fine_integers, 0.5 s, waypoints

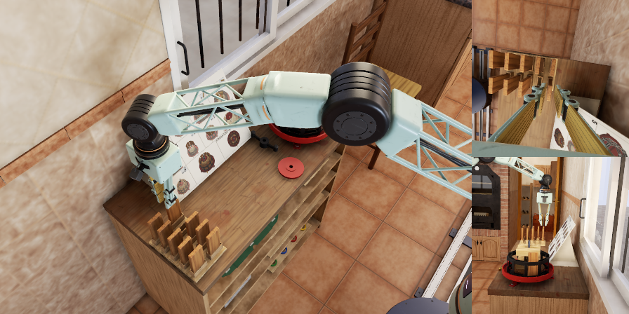R 962 458 1042, 0 0 -100, 100 1 0, 22. Camera 375 819 2051, 41 -47 -78, -77 -64 -1
96168,45798,104231,22125,22301,46,2190

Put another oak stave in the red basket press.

96164,45648,100310,22033,22386,6,2186
